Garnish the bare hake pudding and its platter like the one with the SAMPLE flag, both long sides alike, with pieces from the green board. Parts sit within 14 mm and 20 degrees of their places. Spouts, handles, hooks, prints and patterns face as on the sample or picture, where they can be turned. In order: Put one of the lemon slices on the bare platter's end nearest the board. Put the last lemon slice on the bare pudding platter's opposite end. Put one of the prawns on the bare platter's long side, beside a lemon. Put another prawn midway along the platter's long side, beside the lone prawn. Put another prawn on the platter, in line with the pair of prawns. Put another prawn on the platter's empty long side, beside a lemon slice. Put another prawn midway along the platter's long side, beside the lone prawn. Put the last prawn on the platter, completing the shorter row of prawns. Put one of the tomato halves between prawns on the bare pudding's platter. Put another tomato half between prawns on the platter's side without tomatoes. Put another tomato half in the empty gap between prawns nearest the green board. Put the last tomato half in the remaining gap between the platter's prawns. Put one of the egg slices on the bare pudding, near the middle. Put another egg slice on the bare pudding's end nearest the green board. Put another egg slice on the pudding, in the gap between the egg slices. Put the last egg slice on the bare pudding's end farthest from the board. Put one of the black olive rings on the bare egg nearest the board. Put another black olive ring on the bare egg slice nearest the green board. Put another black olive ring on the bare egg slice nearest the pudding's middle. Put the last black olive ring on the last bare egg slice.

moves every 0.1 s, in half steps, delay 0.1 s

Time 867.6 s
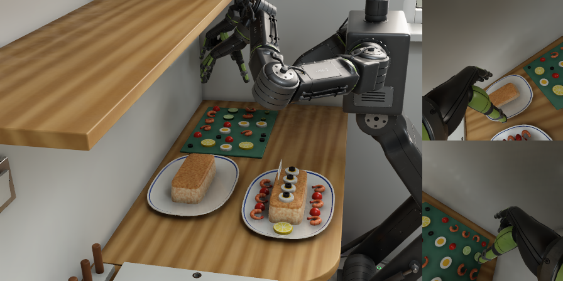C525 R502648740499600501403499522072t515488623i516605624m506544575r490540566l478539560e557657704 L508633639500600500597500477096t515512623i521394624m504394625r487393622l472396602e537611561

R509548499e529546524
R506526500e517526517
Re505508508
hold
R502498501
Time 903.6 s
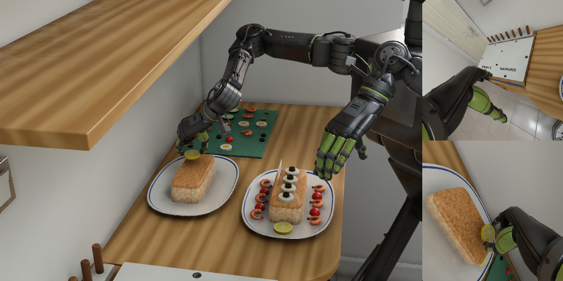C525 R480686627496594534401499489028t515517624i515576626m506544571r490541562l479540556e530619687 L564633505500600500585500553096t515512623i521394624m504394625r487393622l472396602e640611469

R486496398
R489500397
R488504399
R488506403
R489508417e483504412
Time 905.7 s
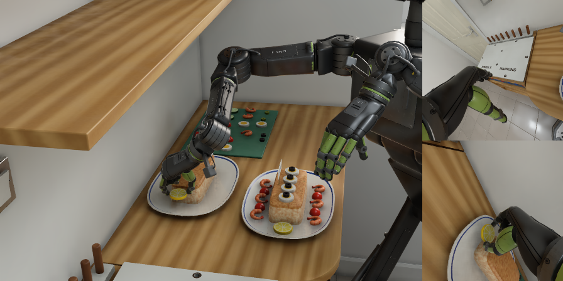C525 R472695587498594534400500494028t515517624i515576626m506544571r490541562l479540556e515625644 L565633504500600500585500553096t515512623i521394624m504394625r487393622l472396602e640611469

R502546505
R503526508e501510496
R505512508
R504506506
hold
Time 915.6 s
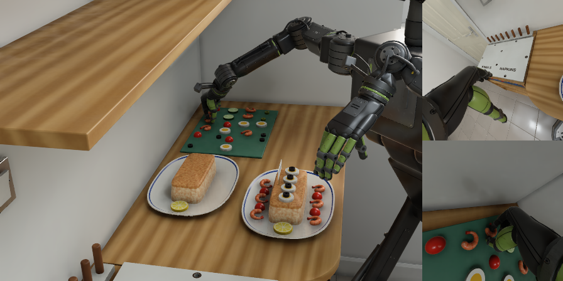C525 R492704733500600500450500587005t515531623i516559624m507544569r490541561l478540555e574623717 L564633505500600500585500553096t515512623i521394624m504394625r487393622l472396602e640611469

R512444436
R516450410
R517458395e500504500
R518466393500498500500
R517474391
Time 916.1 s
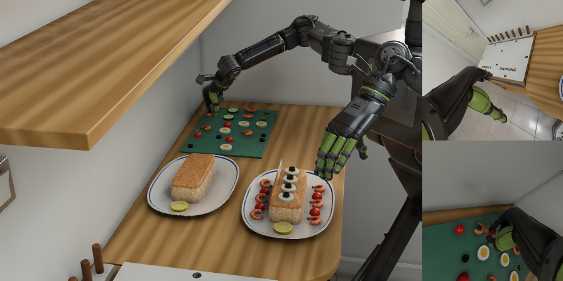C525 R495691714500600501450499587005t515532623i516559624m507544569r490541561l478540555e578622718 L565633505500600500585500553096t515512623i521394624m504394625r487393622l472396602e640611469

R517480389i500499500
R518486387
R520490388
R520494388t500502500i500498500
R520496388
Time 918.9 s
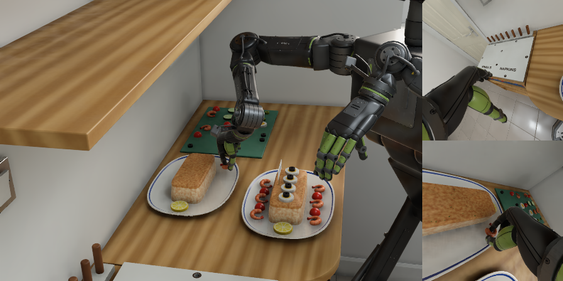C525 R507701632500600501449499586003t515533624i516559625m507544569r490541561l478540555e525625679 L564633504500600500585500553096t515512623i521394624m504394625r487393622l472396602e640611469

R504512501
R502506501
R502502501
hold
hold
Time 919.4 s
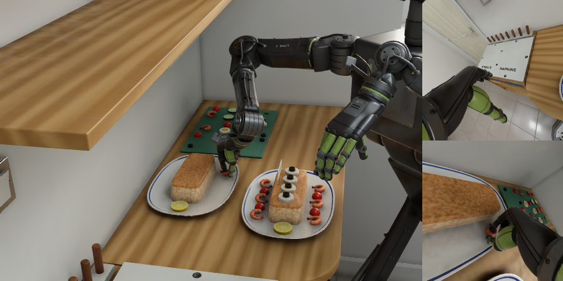C525 R507705632500600501449499586003t515533624i516559625m507544569r490541561l478540555e525627678 L565633505500600500585500553096t515512623i521394624m504394625r487393622l472396602e640611469

Rt500502500i500499500
Rt501500500i500500501
Rt500498500i500502500
hold
hold
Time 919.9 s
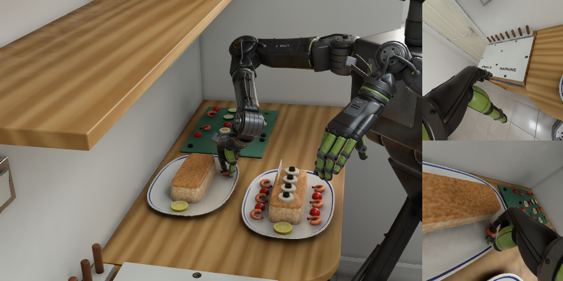C525 R507705632500600501449499586005t515531624i516560625m507544569r490541561l478540555e525627678 L565633504500600500585500553096t515512623i521394624m504394625r487393622l472396602e640611469

Ri500502500m500500501l500500501
R502488501t500499500i499503500m500500502r500500502l500500502e498490499
R501472503r500499503
R497458518500496500500m500500502r500498503l500500502
R493454547500488500500i500502500m500500502r500499503l500500502
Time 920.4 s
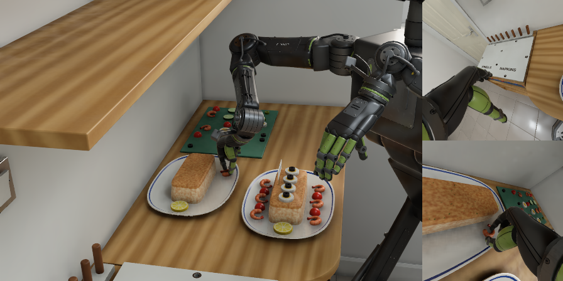C525 R507701633500600500448500586008t515530624i515563625m507544570r490541563l478540556e525625679 L564633504500600500585500553096t515512623i521394624m504394625r487393622l472396602e640611469

R489458573500484500500m500500502
R484464590500480500500i500501501m500500502l501499502
R481472600500478500500m500500502
R481478604500478500500
R481484604500478500500
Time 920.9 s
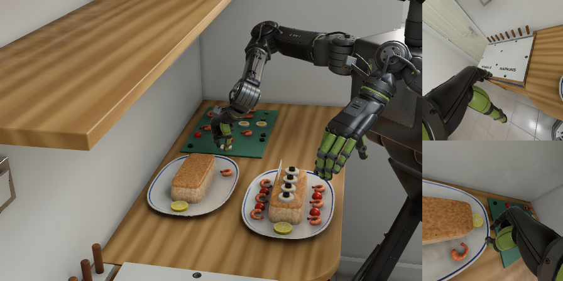C525 R503692655500600500435500576009t515530624i515564626m507544573r490540566l479539559e543621701 L565633505500600500585500553096t515512623i521394624m504394625r487393622l472396602e640611469

R481488604499478502500
R484492603501478503500e604502547
R483494605502478501500e597504538
R481496604500478500500e586502527
R481498604500480500500
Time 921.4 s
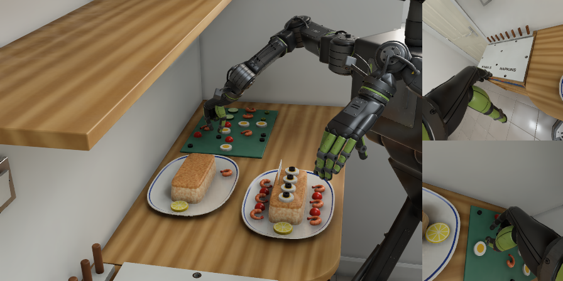C525 R497690683500600500420500561009t515530624i515564626m507544574r490540566l479539559e571621716 L565633505500600500585500553096t515512623i521394624m504394625r487393622l472396602e640611469

R482506602500480500500
R482516600500478500500
R484524592501478503500
R487532579501482503500e507498503
R491532561500486500500e497502501
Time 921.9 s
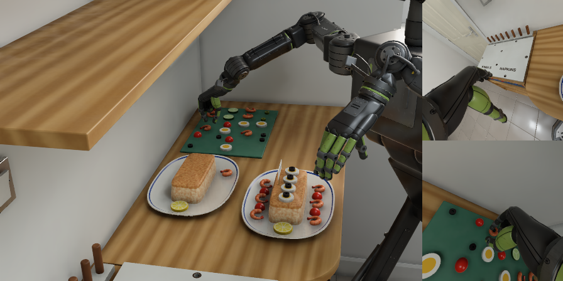C525 R493695710499600500410499544009t515530624i515564626m507544574r490540566l479539559e584619719 L565633505500600500585500553096t515512623i521394624m504394625r487393622l472396602e640611469

R492524542500488500500e492502499
R495514524
R499504508502498501500
hold
hold
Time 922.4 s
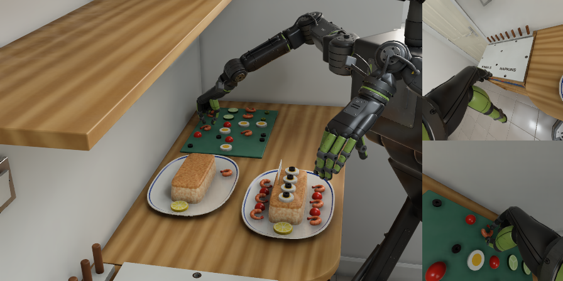C525 R491700719500600500407499538009t515530624i515564626m507544574r490540566l479539559e583619719 L565633505500600500585500553096t515512623i521394624m504394625r487393622l472396602e640611469

hold
R503498499
hold
R503498497
R501498496
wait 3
R503500499
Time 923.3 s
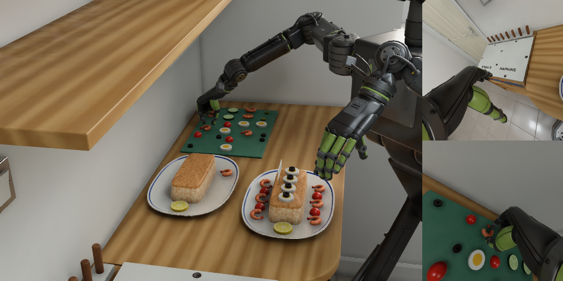C525 R491700718499600500407499538009t515530624i515564626m507544574r490540566l479539559e583619719 L565633505500600500585500553096t515512623i521394624m504394625r487393622l472396602e640611469

R503504499500498500500
R503508499
R503510499
R503510499
R501508498
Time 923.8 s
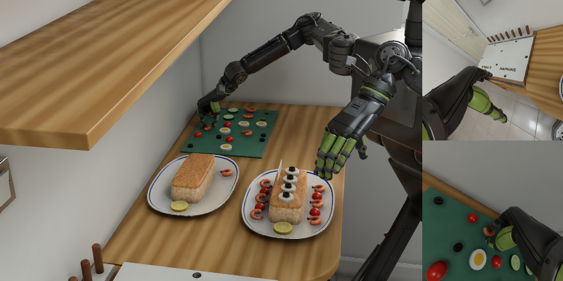C525 R491703718500600500407499537009t515530624i515564626m507544574r490540566l479539559e582620719 L565633505500600500585500553096t515512623i521394624m504394625r487393622l472396602e640611469

R500508500
R502508501
R503508499
R501508498
R501510498
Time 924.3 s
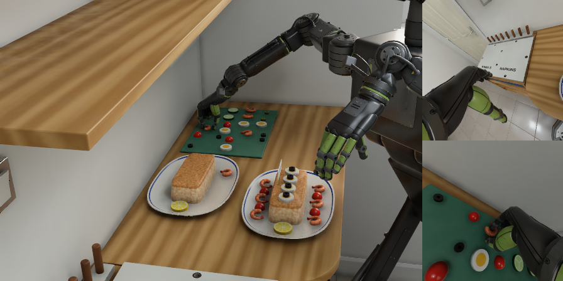C525 R491705719499600500407499537009t515530624i515564626m507544574r490540566l479539559e581620718 L565633505500600500585500553096t515512623i521394624m504394625r487393622l472396602e640611469

R503496499
hold
hold
hold
hold
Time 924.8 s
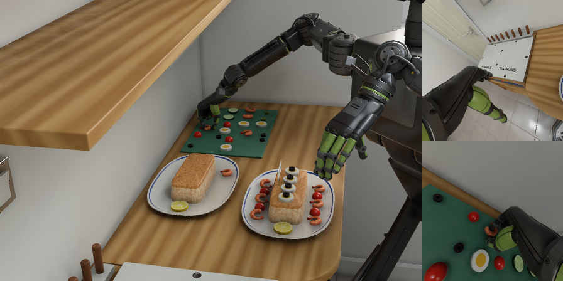C525 R491705719499600500407499537009t515530624i515564626m507544574r490540566l479539559e581620718 L564633505500600500585500553096t515512623i521394624m504394625r487393622l472396602e640611469

hold
R503500499t500504500i500494500
R503502499
Ri501494500
R503502499t500504500i501492499
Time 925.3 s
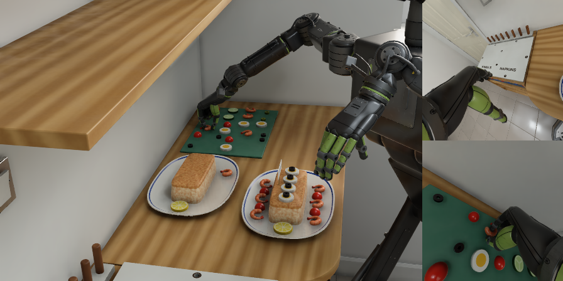C525 R491705719499600500407499537004t515533624i515561626m507544574r490540566l479539559e581620718 L565633505500600500585500553096t515512623i521394624m504394625r487393622l472396602e640611469

Rt500499500i501495499
Rt500503499i501493498m500500499r500500499l500500499
Rt500504499m500500497r500500498l500500498
Rt501506499r500500497l500500497
Rm500500497
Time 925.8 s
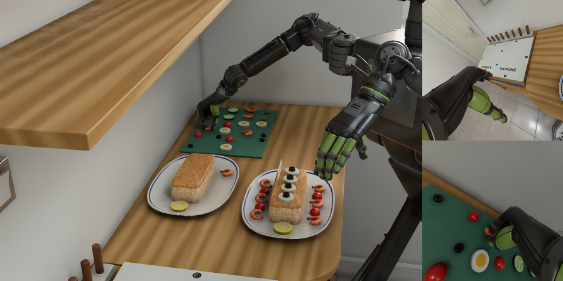C525 R491705719499600500407499537003t515532624i516558626m507544572r490540564l479539558e581620718 L565633505500600500585500553096t515512623i521394624m504394625r487393622l472396602e640611469

R503500499m500500497r500501498l500501498
R503490499r499501498
R501476496
R504458484500502500500
R507448466500506500500
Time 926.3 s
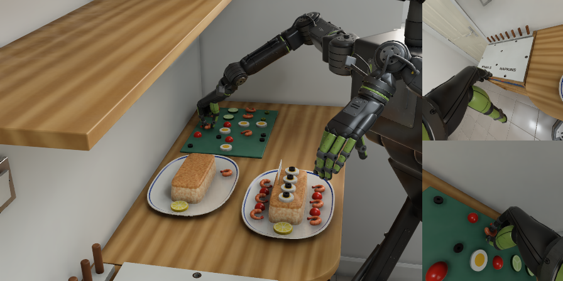C525 R491702718500600500407499537003t515533624i516558626m507544569r490541561l478540556e581620718 L564633505500600500585500553096t515512623i521394624m504394625r487393622l472396602e640611469

R509448437500512500500
R511452412500518500500
R511460399500518500500e483508500
R510466397500518500500e470512495
R512472397500518500500e452508490
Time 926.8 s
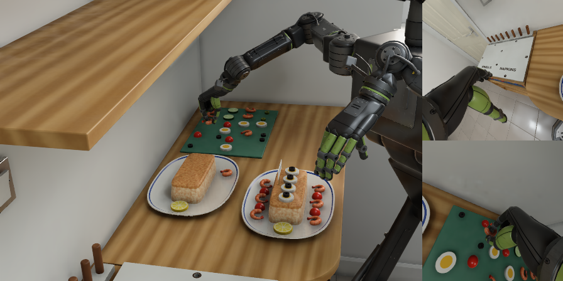C525 R494690698499600500413499549002t515533624i516558626m507544569r490541561l478540556e582619719 L565633505500600500585500553096t515512623i521394624m504394625r487393622l472396602e640611469

R513478396500518500500e439506485
R513484394500518500500
R514488392500518500500
R514490392501518498500
R514494392501518498500
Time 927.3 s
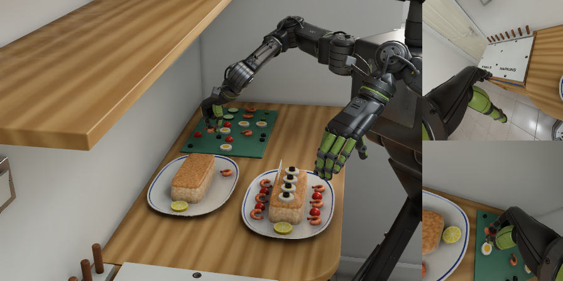C525 R496686669499600500423499563002t515533624i516558626m507544569r490541561l478540556e565621714 L565633505500600500585500553096t515512623i521394624m504394625r487393622l472396602e640611469

R514496392500518500500
R515498394500518500500
R515498394500518500500e401496412
R516498392498518499500
R516500392498518499500
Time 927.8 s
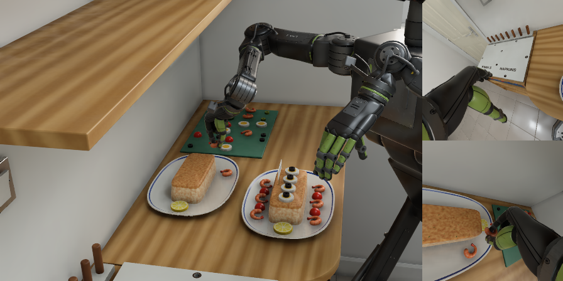C525 R499685640499600501434499575002t515533624i516558626m507544569r490541561l478540556e537621695 L564633505500600500585500553096t515512623i521394624m504394625r487393622l472396602e640611469

R515506394500518500500
R513508404500516500500
R512510419500514500500e460504409
R511508440500512500500
R507504460
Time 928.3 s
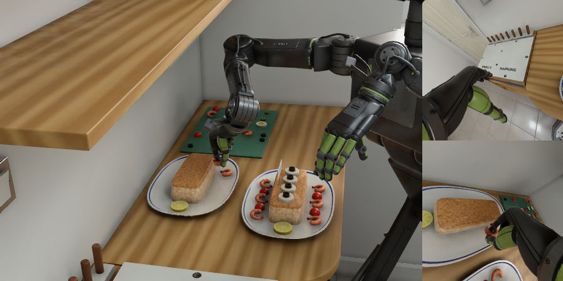C525 R502688615500600501446499584002t516533624i516558626m507544569r490541561l478540556e520623668 L564633504500600500585500553096t515512623i521394624m504394625r487393622l472396602e640611469

R504502480498504499500e492494476
Re497494490
hold
hold
hold
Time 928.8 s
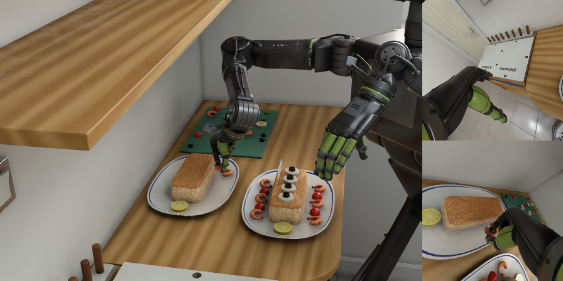C525 R502688611500600500449500586002t516533624i516558626m507544569r490541561l478540556e518622661 L565633504500600500585500553096t515512623i521394624m504394625r487393622l472396602e640611469

hold
R501498503
hold
R501498503
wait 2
R503520503
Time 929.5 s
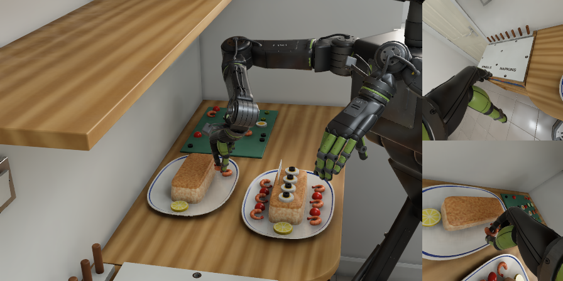C525 R502688611500600500449500586002t516533624i516558626m507544569r490541561l478540556e518622662 L565633504500600500585500553096t515512623i521394624m504394625r487393622l472396602e640611469

R503544503500502500500
R503560503
R501560503
R502546501
R502526501
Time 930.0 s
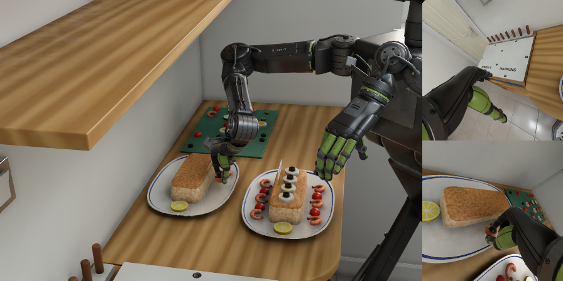C525 R502700612500600500450500586002t516533624i516558626m507544569r490541561l478540556e518628660 L565633504500600500585500553096t515512623i521394624m504394625r487393622l472396602e640611469

R502512501499500502500
R502506501
R502502501
hold
hold
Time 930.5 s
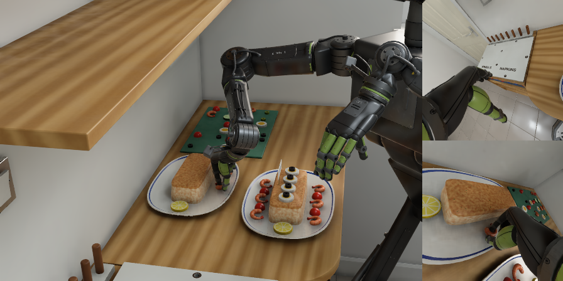C525 R502705612500600500450500586002t516533624i516558626m507544569r490541561l478540556e518630659 L565633504500600500585500553096t515512623i521394624m504394625r487393622l472396602e640611469

Rt500504499i500496499
Rt500501500i500499500
Rt500499500i500501500
Rt500497500i500503500
Rt500495500i499505500
Rt500495500i499507500m500500502r500500502l500500502
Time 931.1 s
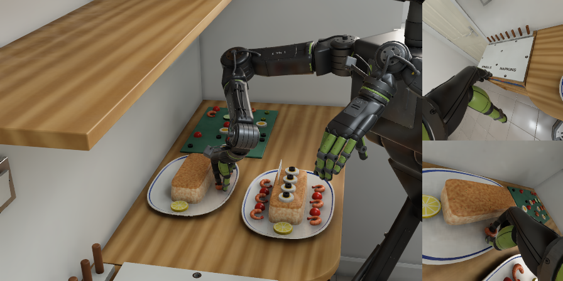C525 R502705612500600500450500586005t515532625i516559626m507544569r490541561l478540556e518630660 L565633504500600500585500553096t515512623i521394624m504394625r487393622l472396602e640611469

Rt500499500i500504500
hold
R502496501m499500502r500500502l500500501
R503482503m499500502r500500502l500500501e499488502
R503466510m500500502e500478511
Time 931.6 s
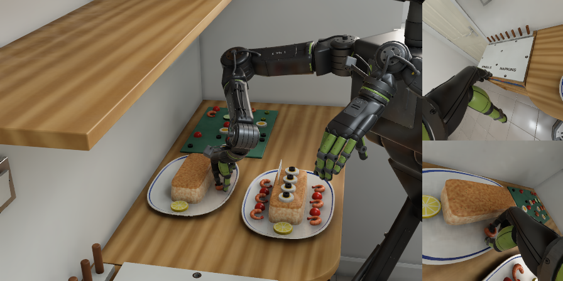C525 R502705612500600500450500586010t515529625i516565626m507544571r490541563l478540557e518630660 L565633504500600500585500553096t515512623i521394624m504394625r487393622l472396602e640611469

R509456531m500500502r500500502
R515456555500498500500l501499501
R519460578
R523470590500498500500m500500501
R524476597500498500500
